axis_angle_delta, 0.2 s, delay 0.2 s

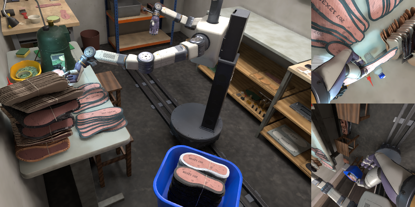R 534 -114 913, -41 91 2, 12 7 -99, 47, tips 15 16 125, 21 78 126, 4 78 125, -13 78 121, -28 80 109. L 664 762 910, 53 85 4, 10 -11 99, 0, tips 15 -38 125, 21 -53 125, 4 -52 125, -13 -49 122, -28 -50 109. Base. Camera -250 1540 1706, 30 -70 -65, -90 -44 6

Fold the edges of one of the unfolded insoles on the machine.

right position: 0.0 0.0 0.0; gripper: 4.7; thumb: 0.0 0.0 -0.1; index: 0.0 0.0 0.0; middle: 0.0 0.0 0.0; ring: 0.0 0.0 0.1; little: 0.0 0.0 0.0
left position: 0.0 0.6 0.0; rotation: 0.00 0.01 -1.00 9.6; thumb: 0.0 -1.2 -0.4; index: -0.1 0.9 -0.4; middle: 0.0 0.1 -0.1; ring: 0.0 0.2 -0.1; little: 0.0 0.0 0.0
base: 0.0 0.0 0.0
